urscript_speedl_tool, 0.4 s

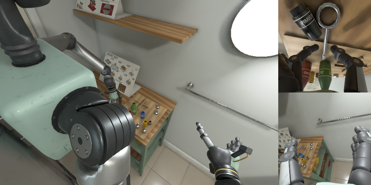R 323 459 258, 32 21 92, 90 25 -37, 126, tips 0 -75 145, 23 74 147, 0 74 147, -23 74 147. L -138 806 708, 24 96 -12, 46 0 89, 26, tips 0 23 145, 23 -102 129, 0 -21 147, -23 -98 133. Base. Camera 851, 3 68 73, 100 -4 0

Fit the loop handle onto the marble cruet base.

speedl(in_tool([0.000, 0.000, 0.000, 0.00, 0.00, 0.00]), a=5) # right
rq_move(0) # right
set_thumb([0.000, 0.000, 0.000]) # right
set_index([0.000, 0.000, 0.000]) # right
set_middle([0.000, 0.000, 0.000]) # right
set_ring([0.000, 0.000, 0.000]) # right
speedl(in_tool([0.000, -0.001, 0.032, 0.00, 0.00, 0.00]), a=5) # left
rq_move(203) # left
set_thumb([0.000, 0.000, 0.000]) # left
set_index([0.000, 0.000, 0.000]) # left
set_middle([0.000, 0.000, 0.000]) # left
set_ring([0.000, 0.000, 0.000]) # left
set_base([0.000, 0.000, 0.000])
